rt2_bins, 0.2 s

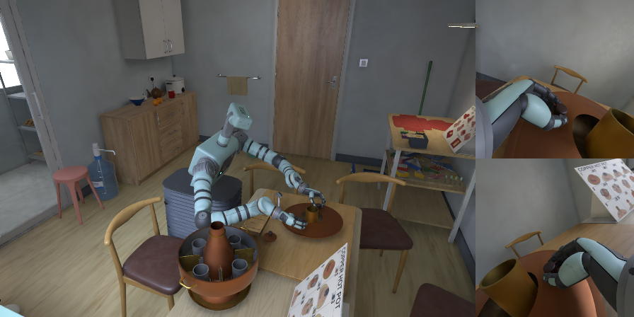R 708 -305 813, 74 55 -40, 59 -80 0, 16, tips 12 24 104, 18 53 105, 3 52 105. L 751 -134 814, 40 -83 -40, -90 -43 0, 16, tips 12 -23 104, 18 -53 105, 3 -50 105. Base. Camera 876 -1447 1658, -36 83 -42, 92 39 -1

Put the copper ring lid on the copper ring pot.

0 129 123 136 128 128 128 250 128 128 128 128 128 128 128 128 128 129 124 135 128 128 128 252 129 126 127 128 129 128 129 129 128 128 128 128
